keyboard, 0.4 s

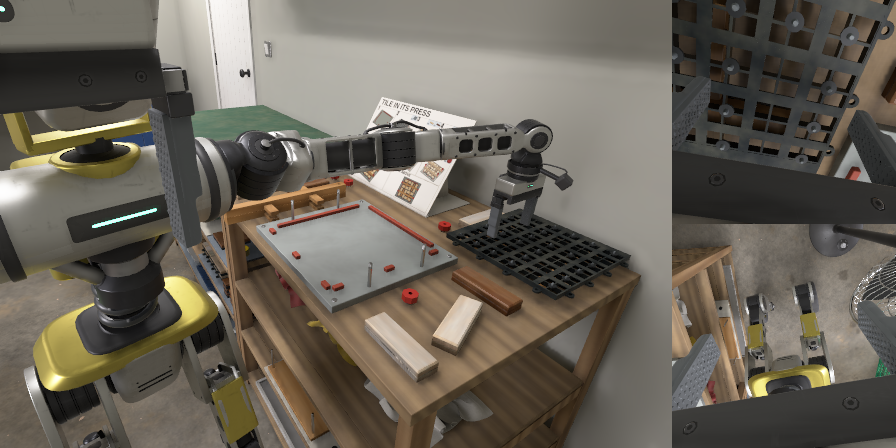R -131 106 162, 0 100 0, -75 0 -66, 110. L 409 420 807, 0 100 0, -85 0 -53, 110. Base. Camera 1364, 1 46 89, 100 -2 0

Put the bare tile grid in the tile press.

L> d1 f1
